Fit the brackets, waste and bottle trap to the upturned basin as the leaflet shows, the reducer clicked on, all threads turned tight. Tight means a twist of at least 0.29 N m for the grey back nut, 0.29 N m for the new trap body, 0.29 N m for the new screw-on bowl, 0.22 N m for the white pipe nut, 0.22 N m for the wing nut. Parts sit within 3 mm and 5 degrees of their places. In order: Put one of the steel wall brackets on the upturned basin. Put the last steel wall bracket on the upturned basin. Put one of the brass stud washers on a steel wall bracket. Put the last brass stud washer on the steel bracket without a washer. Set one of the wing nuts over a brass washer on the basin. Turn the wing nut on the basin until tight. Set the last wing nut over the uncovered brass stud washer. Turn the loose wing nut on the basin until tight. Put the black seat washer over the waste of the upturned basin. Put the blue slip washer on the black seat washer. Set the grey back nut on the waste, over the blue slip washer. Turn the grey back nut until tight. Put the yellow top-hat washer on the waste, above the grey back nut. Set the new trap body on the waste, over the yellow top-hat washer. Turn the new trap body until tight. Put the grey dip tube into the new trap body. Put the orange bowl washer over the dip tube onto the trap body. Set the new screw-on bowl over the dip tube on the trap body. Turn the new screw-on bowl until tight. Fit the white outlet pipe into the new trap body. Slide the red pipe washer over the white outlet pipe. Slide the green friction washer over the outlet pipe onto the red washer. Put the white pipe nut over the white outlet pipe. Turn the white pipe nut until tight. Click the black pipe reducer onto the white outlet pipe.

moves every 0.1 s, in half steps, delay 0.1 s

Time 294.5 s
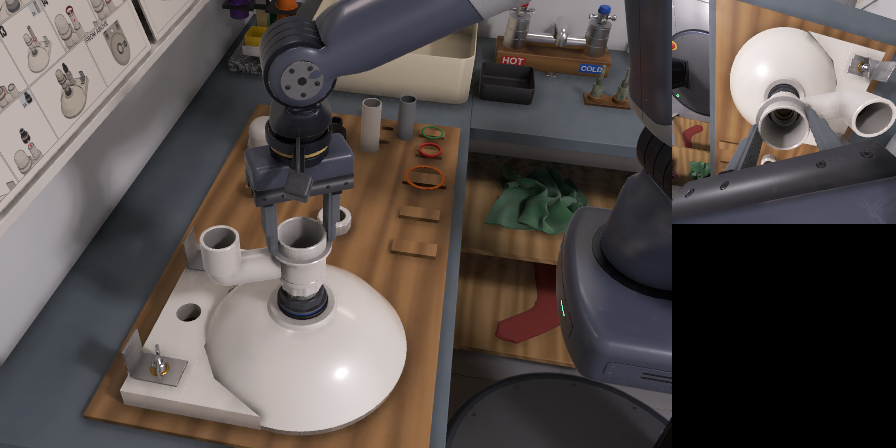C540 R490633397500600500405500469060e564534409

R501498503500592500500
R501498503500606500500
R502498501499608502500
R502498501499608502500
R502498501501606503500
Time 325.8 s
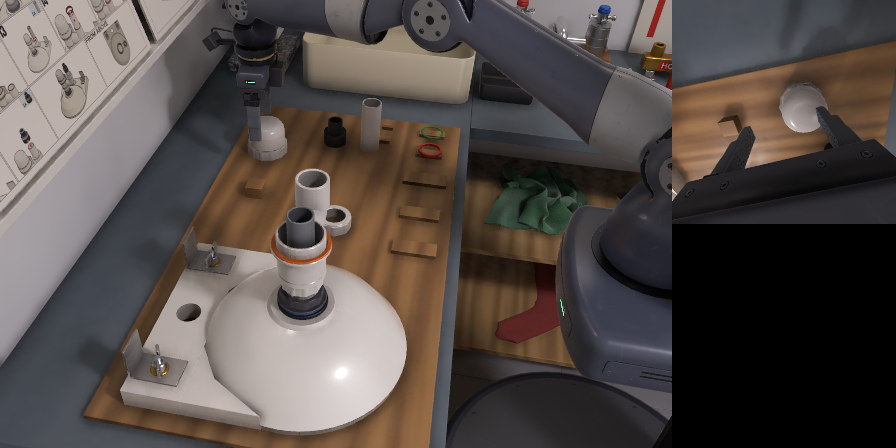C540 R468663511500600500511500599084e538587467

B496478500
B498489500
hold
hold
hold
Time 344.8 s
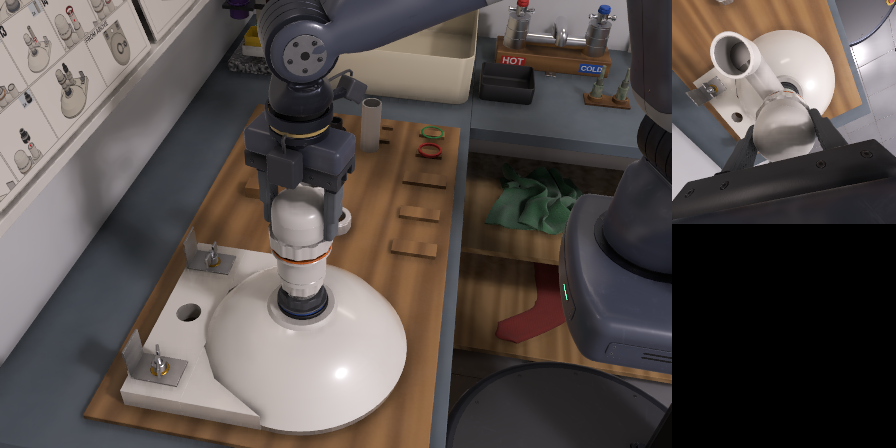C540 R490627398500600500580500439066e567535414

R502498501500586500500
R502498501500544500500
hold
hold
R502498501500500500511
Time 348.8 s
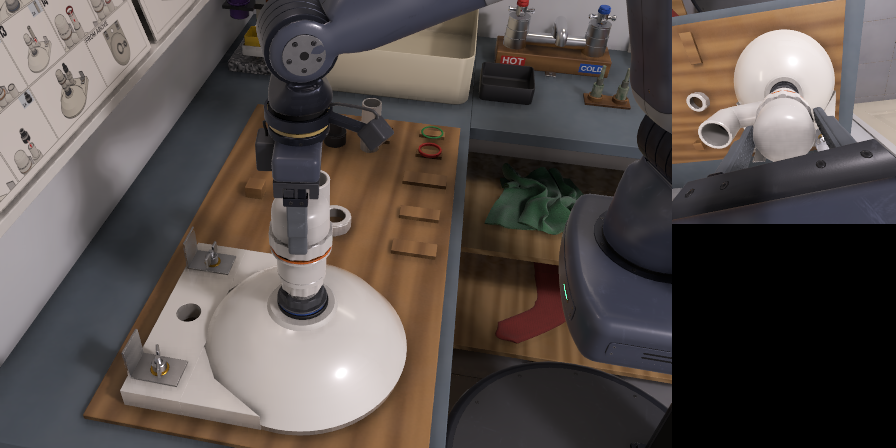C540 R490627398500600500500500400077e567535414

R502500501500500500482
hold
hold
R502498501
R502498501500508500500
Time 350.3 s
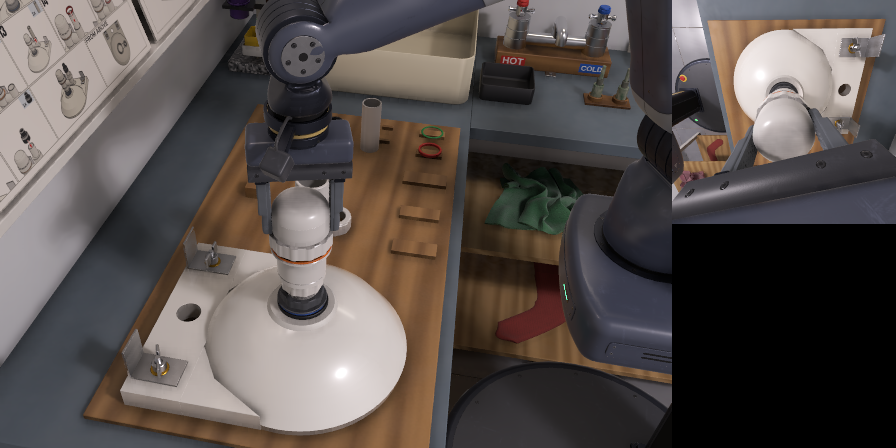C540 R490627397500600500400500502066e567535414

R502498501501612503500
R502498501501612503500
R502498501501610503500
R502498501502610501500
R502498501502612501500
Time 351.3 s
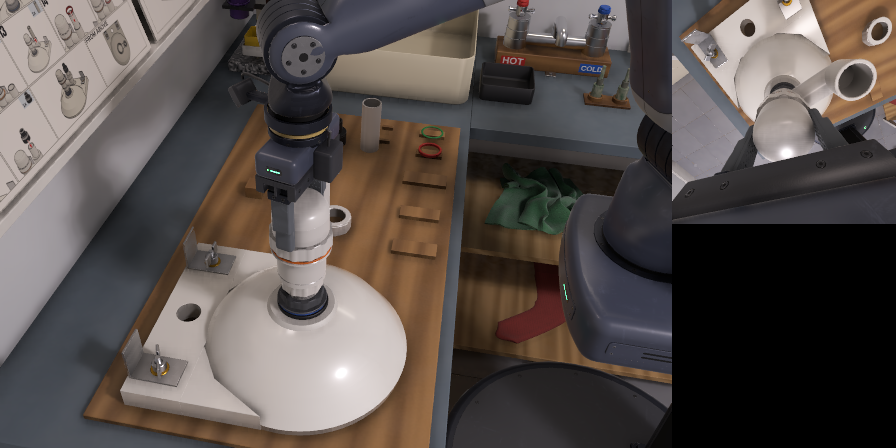C540 R490627397500600499552501586066e567535414

R502498501502610501500
R502498501500610500500
R502498501500610500500
R502498501500612500500
R502498501500612500500
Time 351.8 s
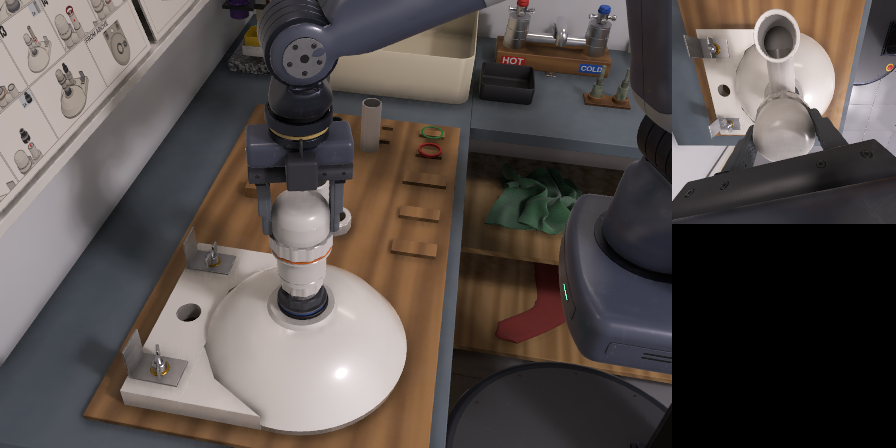C540 R490627397500600500599500488066e567535414

R502498501500612500500
R502498501500612500500
R502498501500602500500
R502498501500564500500
hold
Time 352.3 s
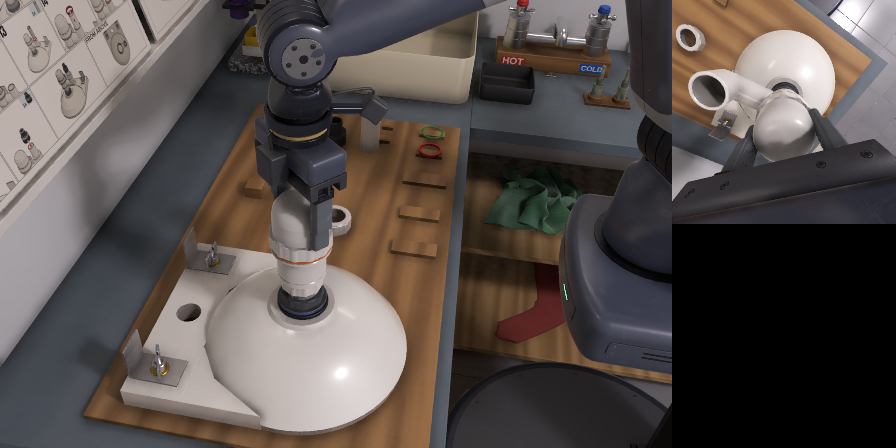C540 R490628397500600500551500414066e566535414

hold
hold
R502498501500500500511
hold
hold
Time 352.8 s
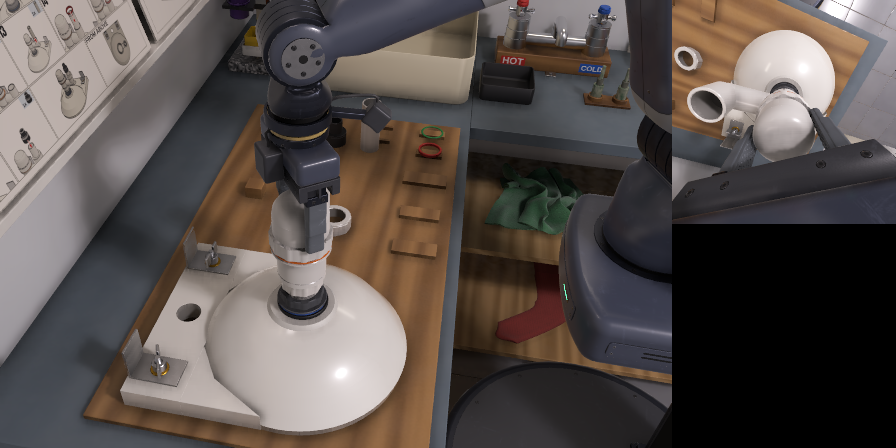C540 R490627397500600500541500409078e566535414

hold
R502498501500476500500
R502498501500434500500
R503500502500404500500
R503500502500394500500
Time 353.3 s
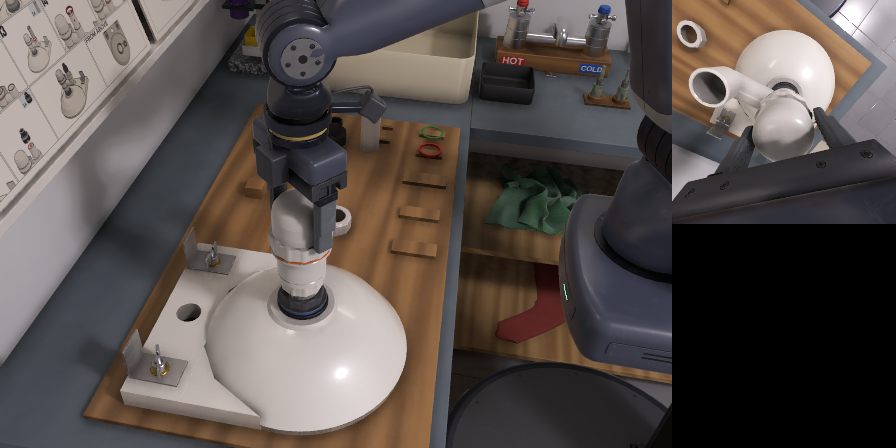C540 R490628397500600500575500434077e566535414

R501498503500394500500
R501498503500394500500
R502498501500392500500
R502498501500394500500
R502498501500394500500
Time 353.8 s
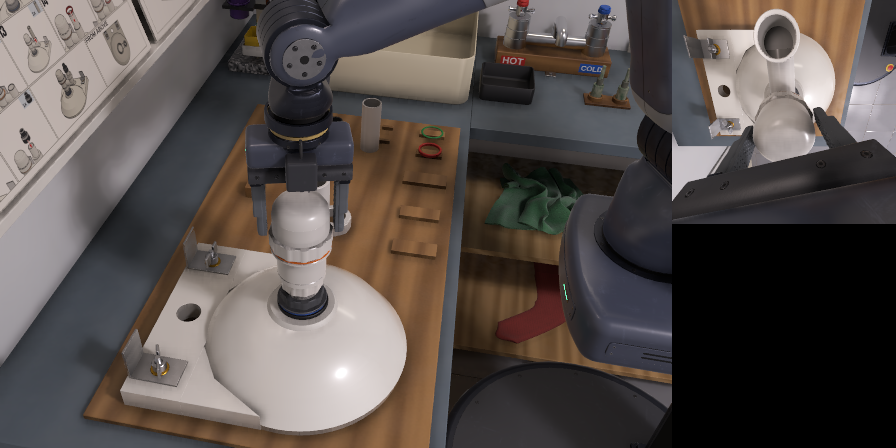C540 R490627397500600500598500518077e567535414

R503498502500394500500
R503498502500392500500
R502498501501392498500
R502500501501394498500
R502500501500394500500
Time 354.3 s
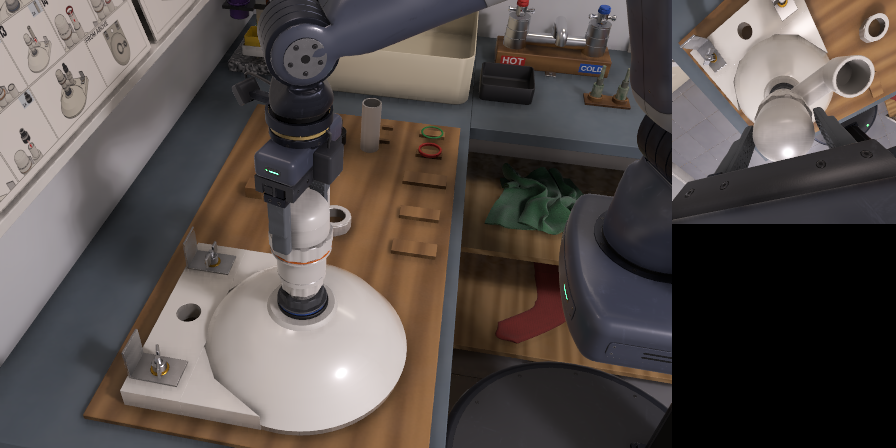C540 R490627397500600500537500593077e567535414

R501498503500396500500
R501498503500394500500
R502498501501394498500
R502498501501392498500
R502498501500394500500
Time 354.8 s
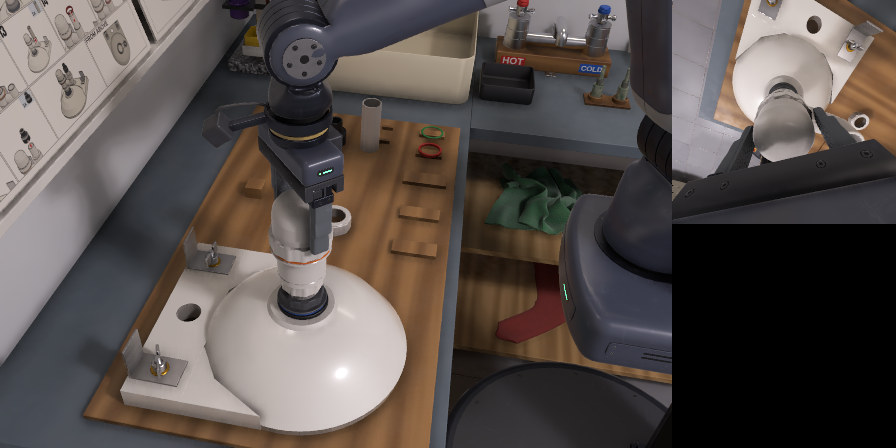C540 R490627397500600500442500581077e567535414

R503500502500394500500
R503498502500394500500
R502498501500394500500
R502498501500418500500
R502500501500460500500
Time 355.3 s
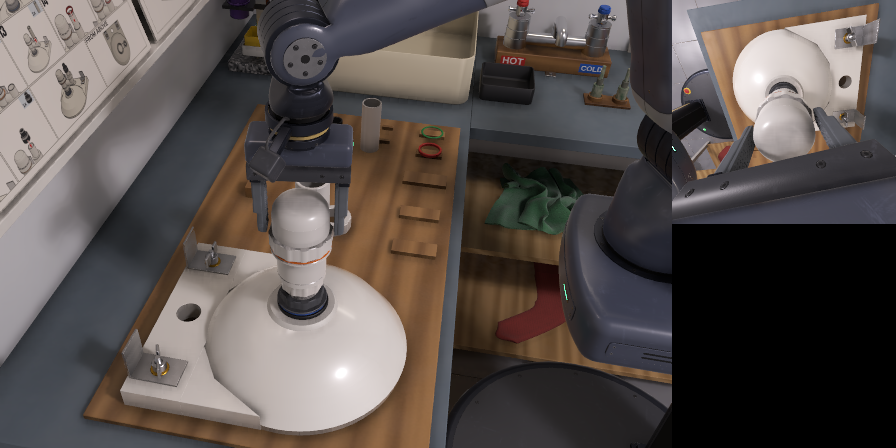C540 R490627397500600500400500492077e567535414

hold
hold
R502498501500502500479
hold
hold
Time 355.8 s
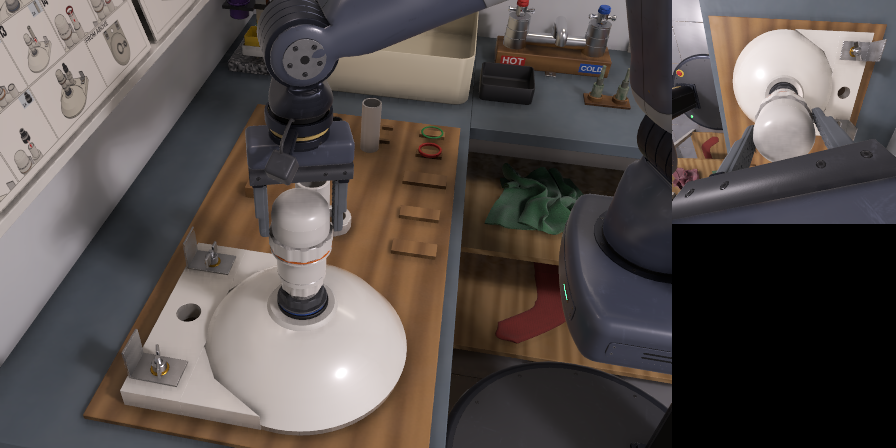C540 R490628397500600500401500487070e567535414

hold
hold
hold
R501498503500522500500
R501498503500562500500
R501498503500590500500
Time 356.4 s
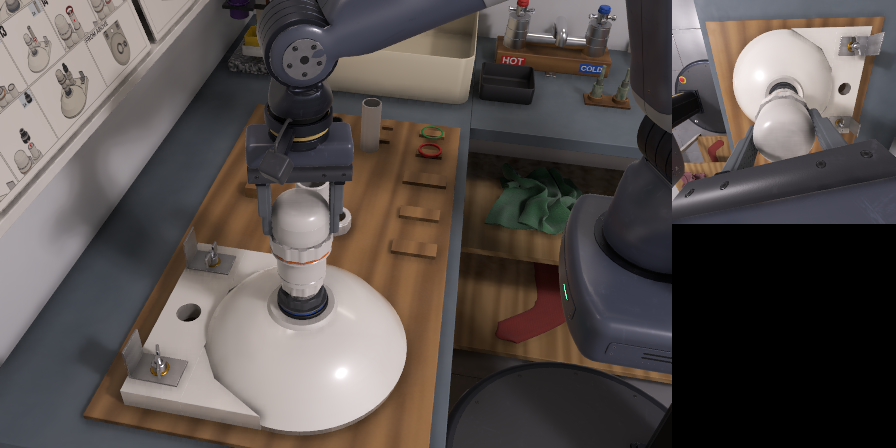C540 R490628397500600500400500509066e566535414

R502498501500596500500
R502498501499598502500
R503498502499600502500
R503498502499600502500
R503498502499598502500
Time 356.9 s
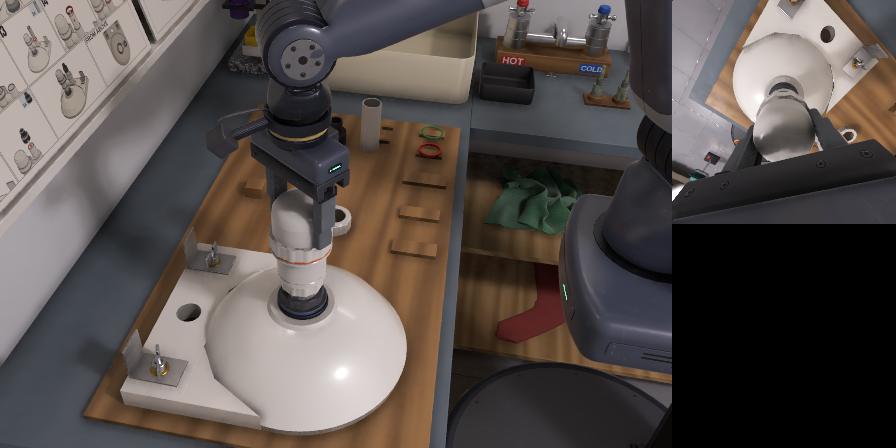C540 R490628397500600500439500580066e566535414

R503498502499590502500
R503498502501578503500
R503498502501558503500
R502498501501542503500
R502498501501526503500
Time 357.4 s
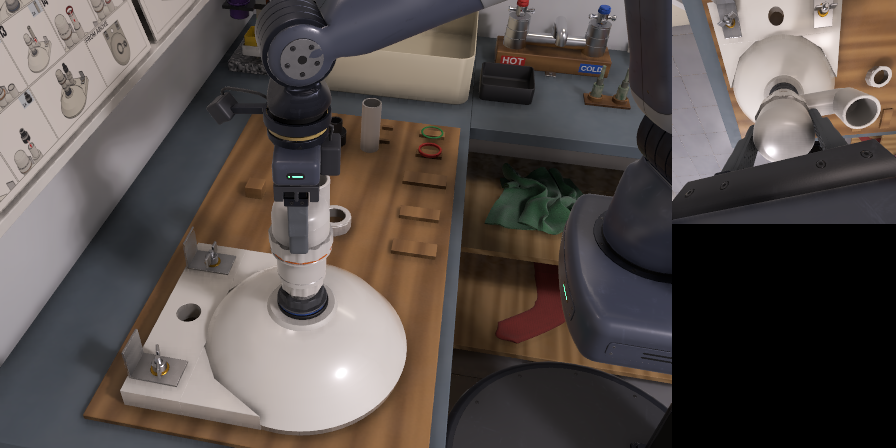C540 R490628397501600500508500600066e566535414

hold
hold
R503498502500506500500
R503498502500508500500
hold
hold
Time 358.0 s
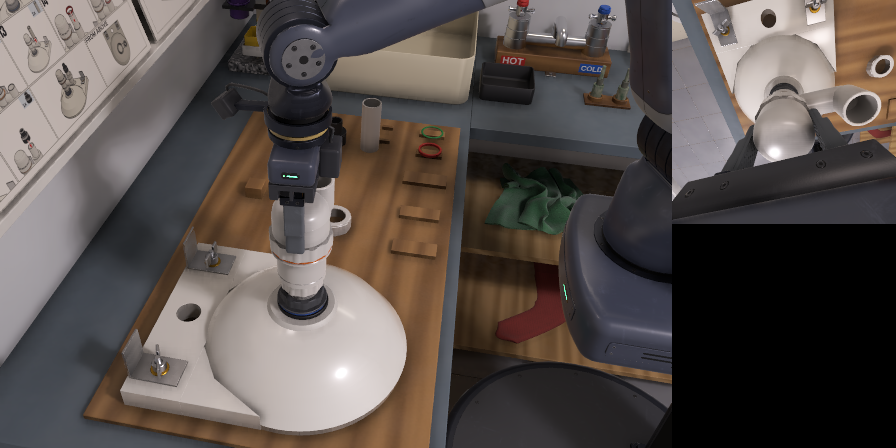C540 R490628397500600500512500599066e566535414

R503498502500504500511
hold
R502498501
hold
hold
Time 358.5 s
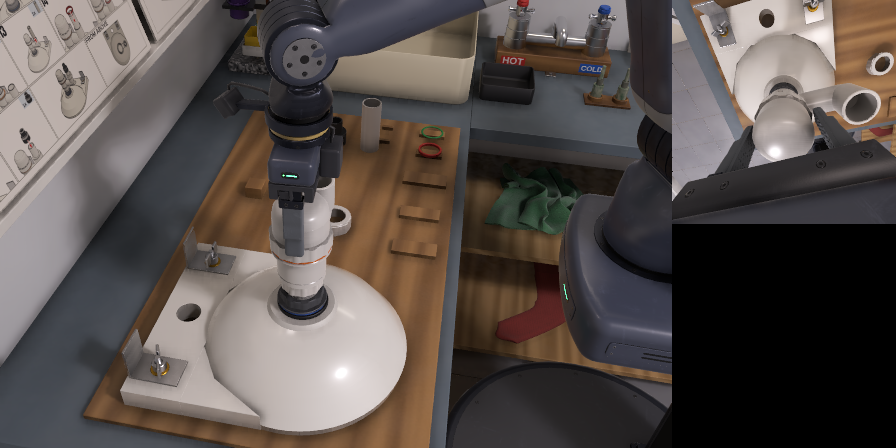C540 R490628397500600500514500599077e566535414

hold
R502474501
R501448503
R503432506
R506430513
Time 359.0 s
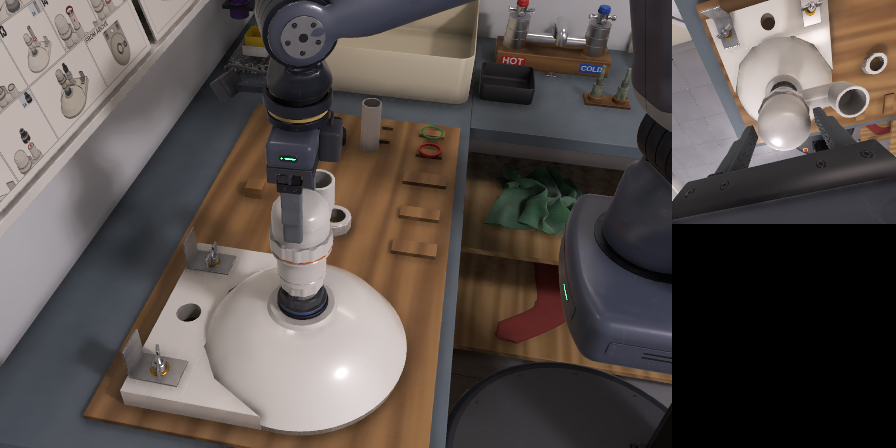C540 R490621398500600500514500599077e568534415

R511438534
R515450559500502500500
R522470584
R527484598
R529496604
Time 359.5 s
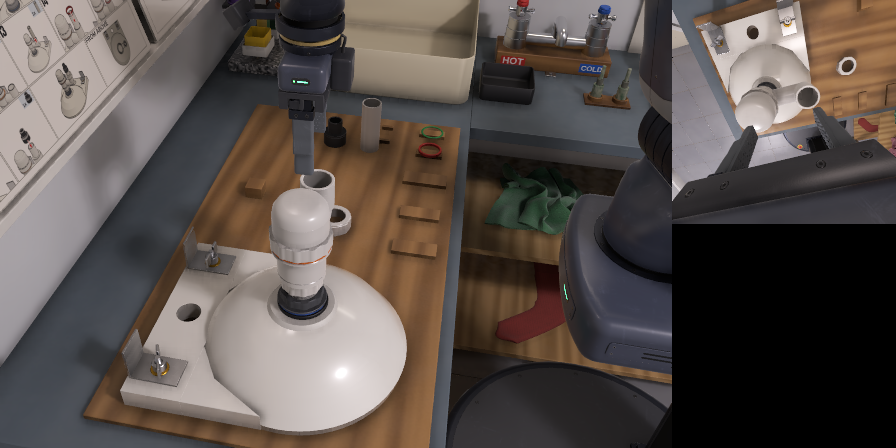C540 R494608412500600500515500599077e575530420

R528504605500502500500
R527512607
R528516605503502499475
R529520604
R529524604
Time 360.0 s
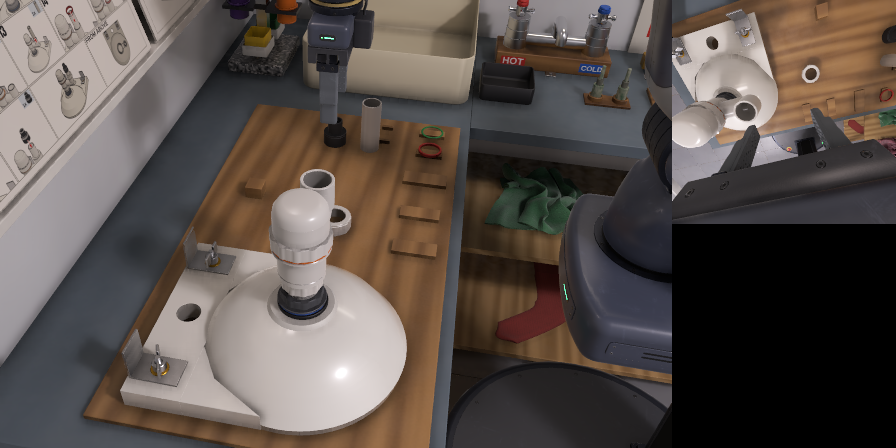C540 R500610441500600500517500599066e581527429

R527526603500502500500
R525528602
R526530600
R526532600502502501500
R526536600
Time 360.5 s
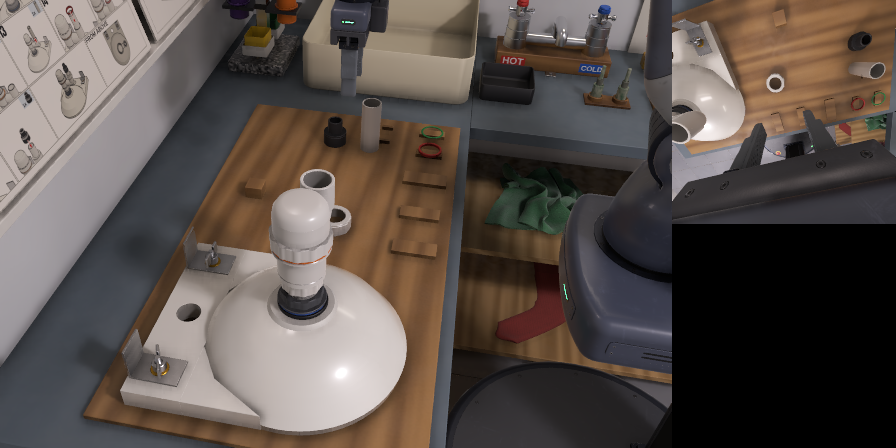C540 R507619472500600500518501598052e580529440

R526538600501502498500
R525540597501502498500
R524542596
R523546593
R525550594502502501500
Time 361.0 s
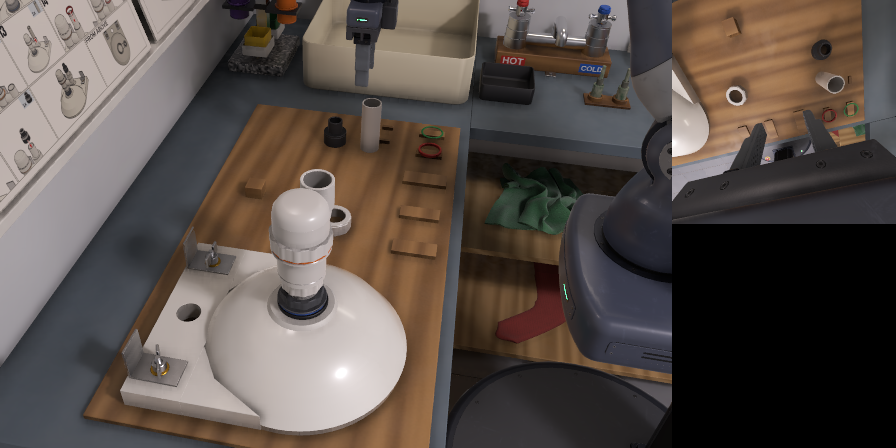C540 R513631499500600500519500598052e575535454

R524554587
R522560584
R517564567
R514562549
R508552527
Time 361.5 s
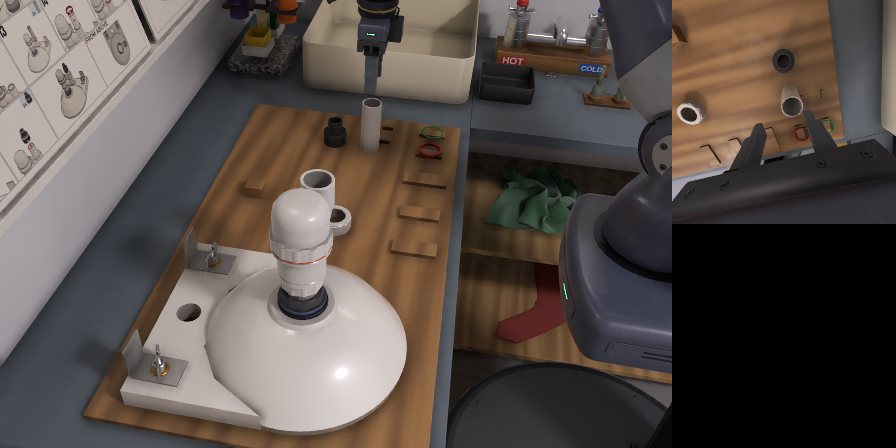C540 R518646518500600500520500598052e571543466

R504540509
R501520498
R502506497
hold
hold
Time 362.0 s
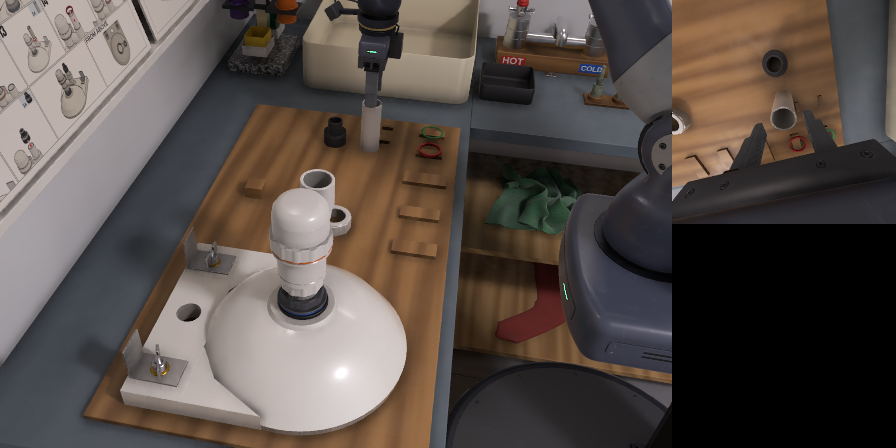C540 R518654520500600500520500598052e569548470

hold
hold
R501498498
R499498497
hold
R501498498
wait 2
R502520501
R501538503
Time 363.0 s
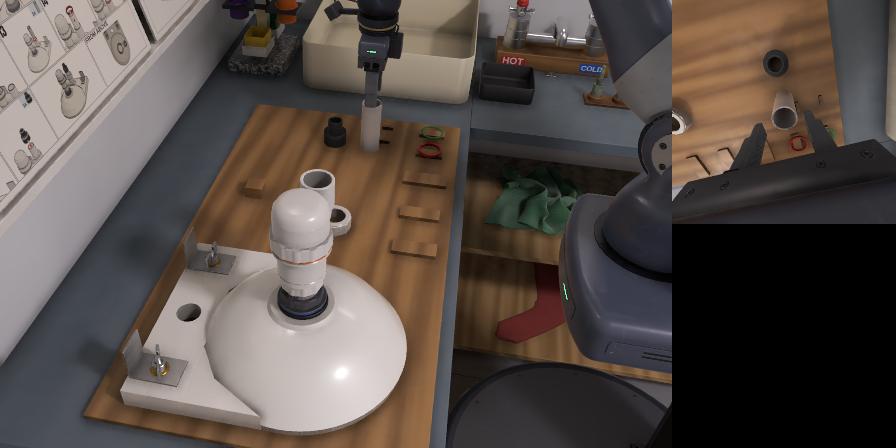C540 R518653520500600500520500598052e569547470

R501546503
R500538500
R501524498
R501510498
hold
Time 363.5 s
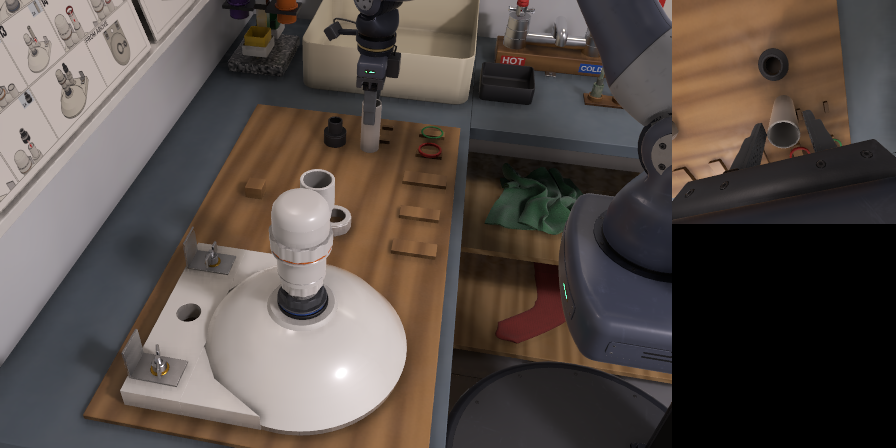C540 R518663520500600500520500598052e566552473

hold
R501498498500500500475
hold
hold
R502498501
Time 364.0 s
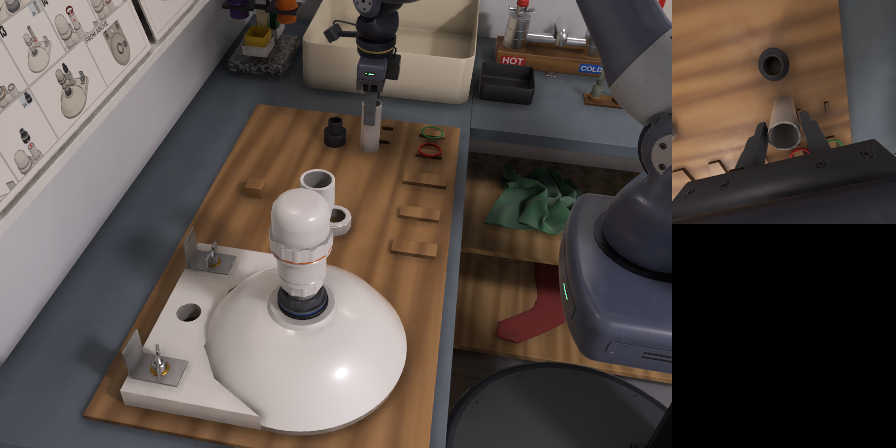C540 R518664520500600500520500598035e566552473

hold
hold
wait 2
R499478490
R494456478
R489440459
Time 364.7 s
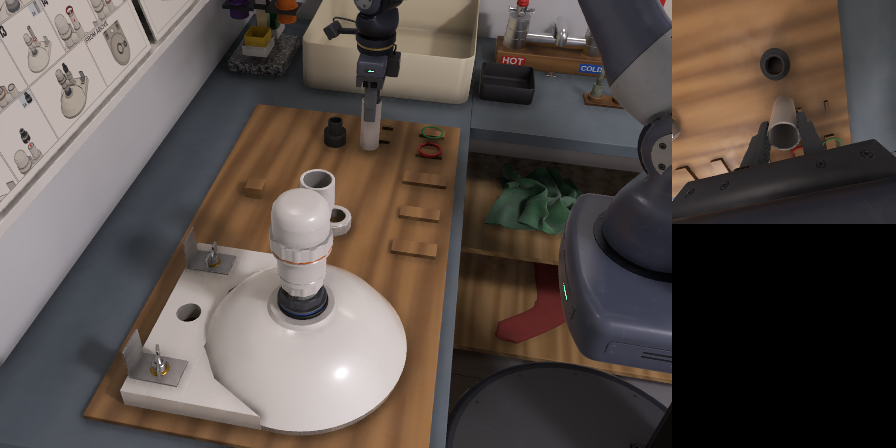C540 R517659518500600500520500598035e567549471

R484434443
R479430431
R478432425
R477434423
R477438423
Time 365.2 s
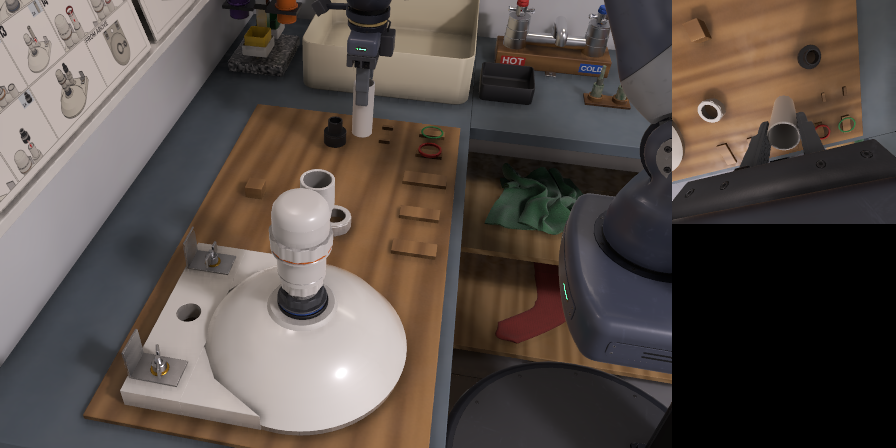C540 R512641500500600501520499598035e571539457

R475440422
R476442420
R476442420
R475442419
R475444419
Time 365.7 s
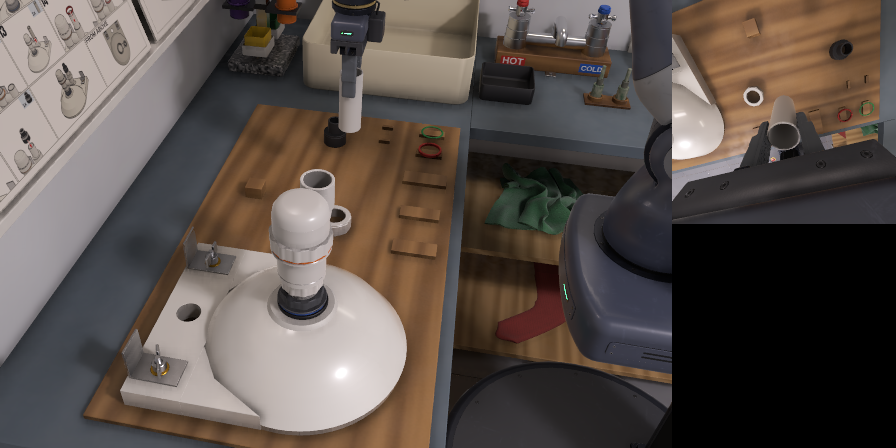C540 R505625478500600501520499598035e575532444

R475448419
R474446416
R474448416
R474450416
R473450414
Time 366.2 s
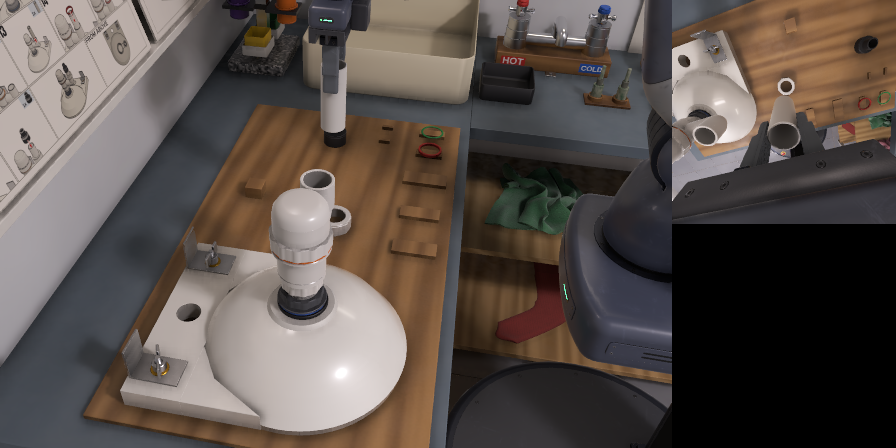C540 R498611455500600500520499598035e577529434

R473452414
R474456416
R477464423
R481476436
R486490455
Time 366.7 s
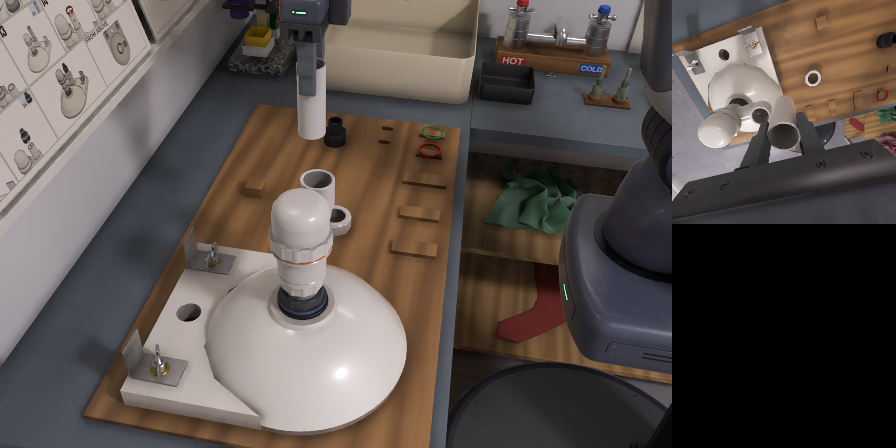C540 R492601433500600500520499598035e575530427

R492502470
R497516485499502502500
R500522496
R502514501
hold
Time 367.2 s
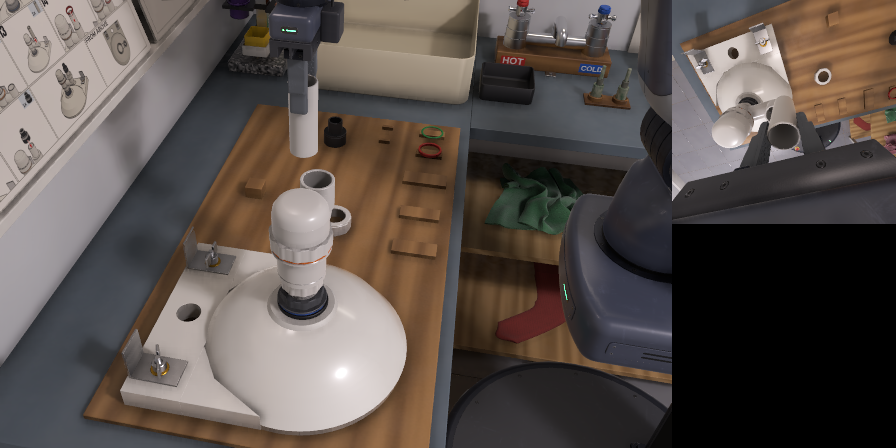C540 R490604428500600500521500598035e574530426

R502500501
hold
hold
hold
R502498504
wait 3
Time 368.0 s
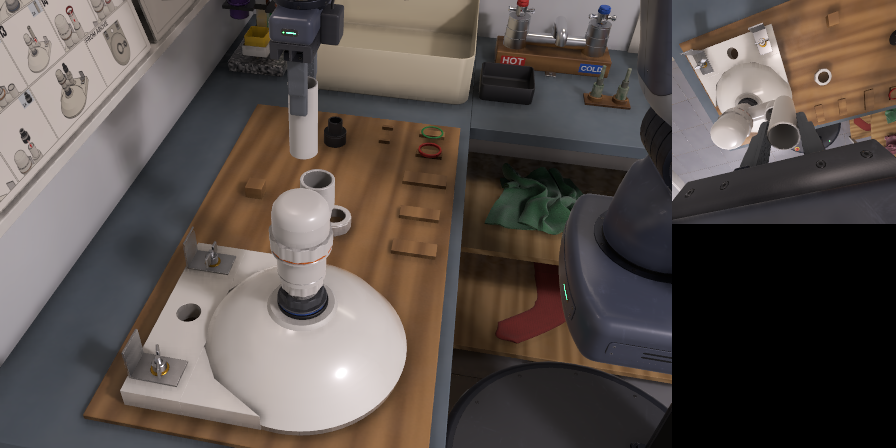C540 R490604429500600500521500598035e574530426

R510498487
R518500473
R521500466
R520504468
R512512479
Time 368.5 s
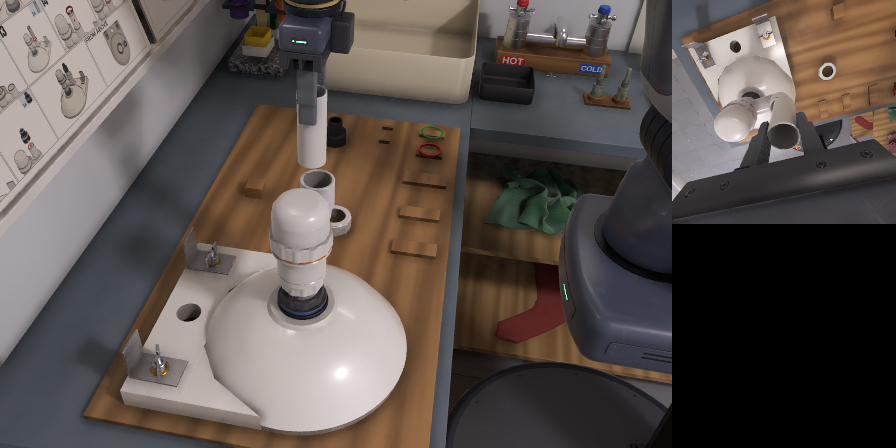C540 R493604423500600500521500598035e577529424

R506518490
R504518498
R503512499
R502510501
R502508501
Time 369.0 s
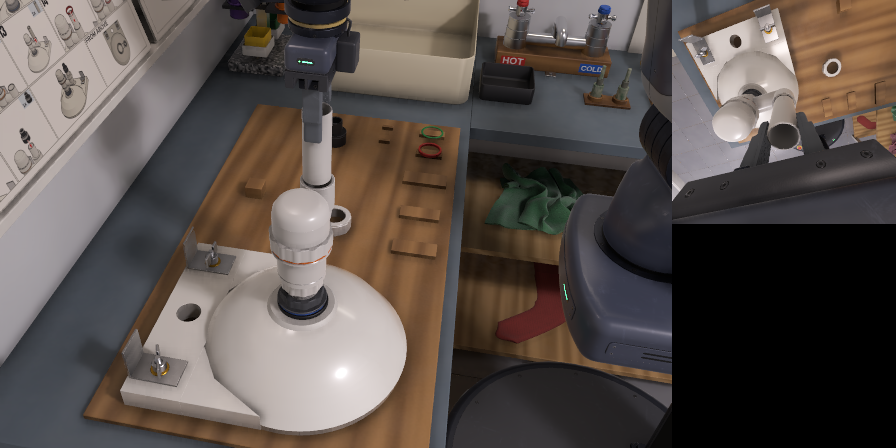C540 R495609421500600500521500598035e577529423

R502504501
hold
R502500501
hold
R502502501
R502510501
R502520501
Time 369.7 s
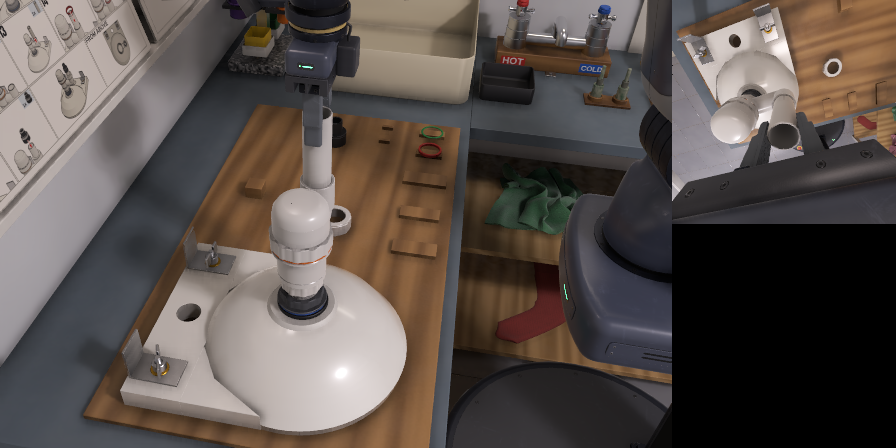C540 R495610421500600500521500598035e577529423

R502524501
R502528501
R502534501
R502536501
R502536501
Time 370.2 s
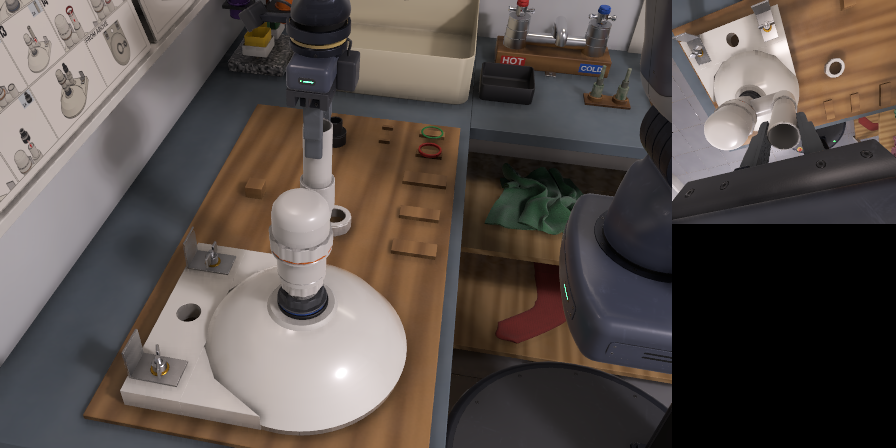C540 R495615421500600500521500598035e575529423

R502534501
R502534501
R502532501
hold
hold
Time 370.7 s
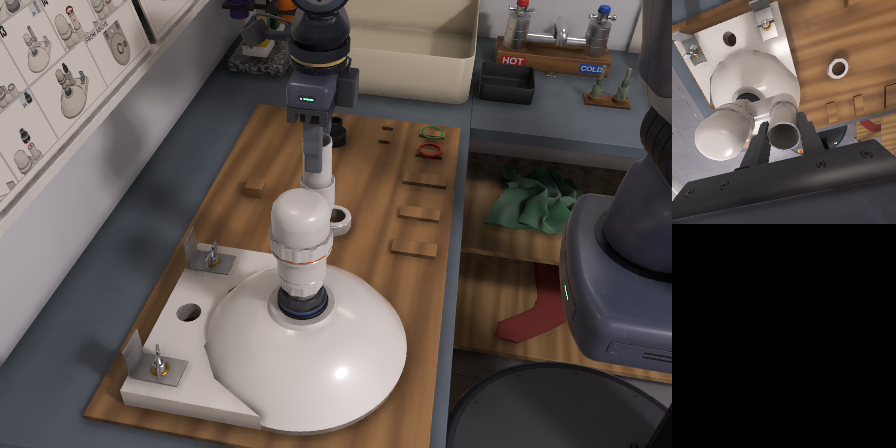C540 R495619421499600500521500598035e574530423

R502516501
R502510501
R502502501
R502498501
R502496501
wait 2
R502496501500498500513
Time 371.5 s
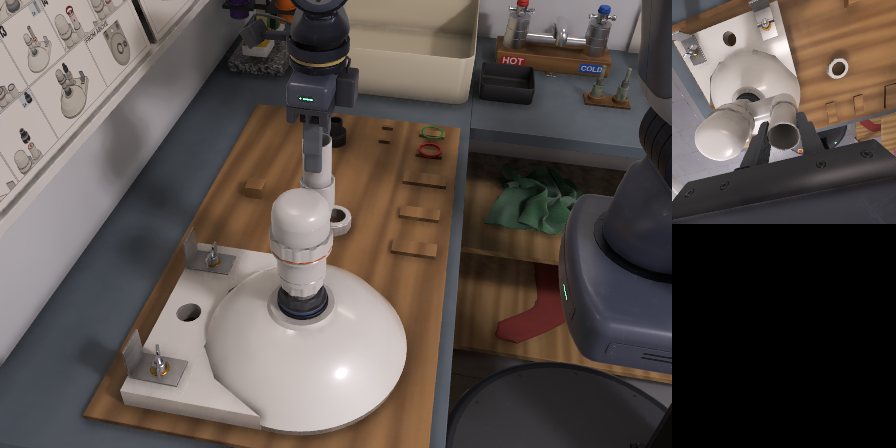C540 R495619421500600500521500598035e574530423

hold
hold
hold
hold
hold
R502474501
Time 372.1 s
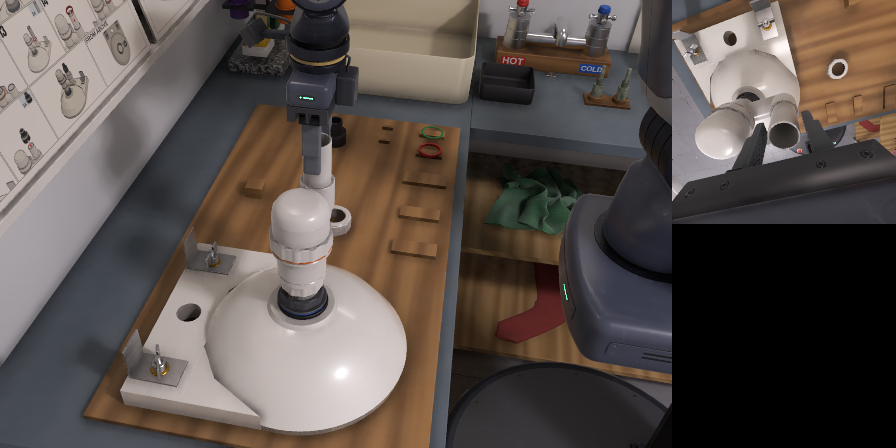C540 R495619421500600500520500598048e574530423

R503450502
R508442509
R513446521
R525462542
R536482562
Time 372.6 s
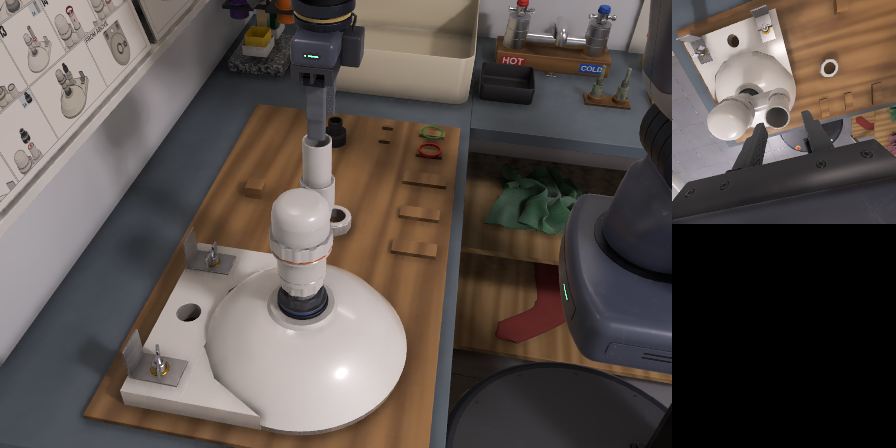C540 R497606426499600500520500598048e580527425

R548506578
R554522588
R554534591
R552540587501500498500
R551546584
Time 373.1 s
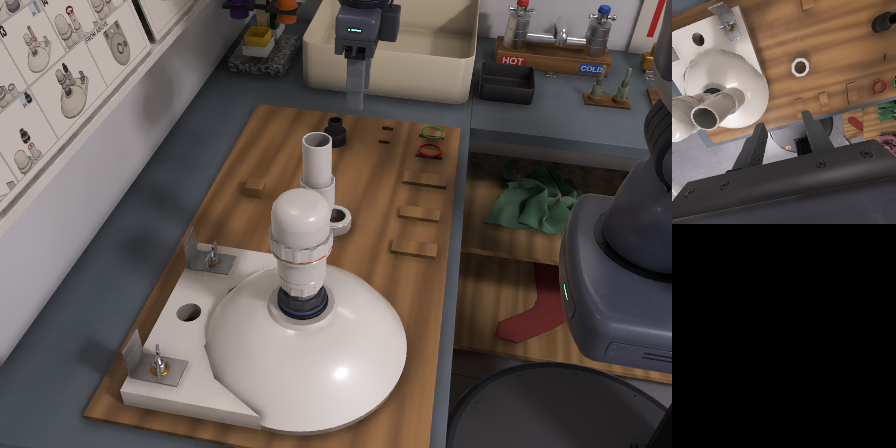C540 R510612449500600500520500598048e588525431

R550548581500500500504
R551552584
R549552583
R547554579
R548556578
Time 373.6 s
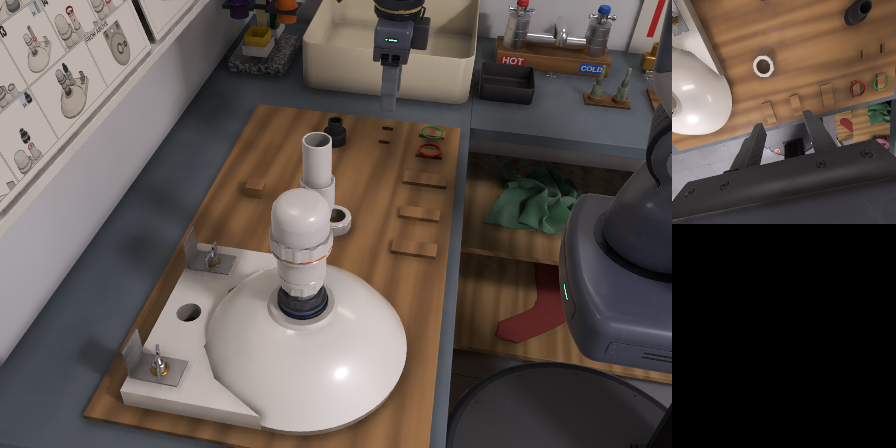C540 R523627471500600499520501598052e589525438

R548558578
R546560577
R546562577
R546564577501500498500
R544564576
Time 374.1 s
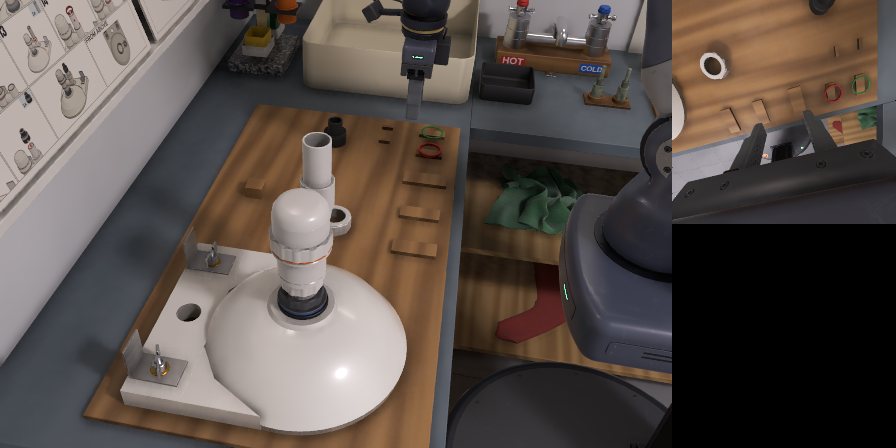C540 R535644493500600499520501598052e584530451

R544568573
R541570569
R539572566
R532568553
R523564541
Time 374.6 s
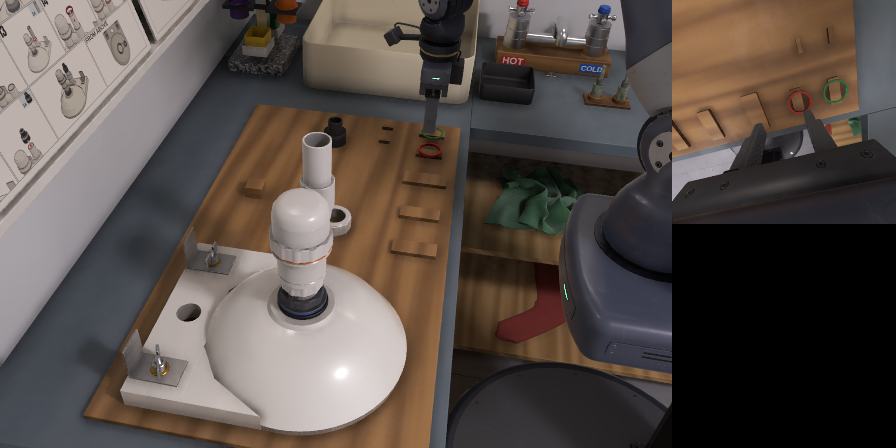C540 R545661510500600499520501598052e581538465

R511550520
R505538507
R502520501
hold
hold
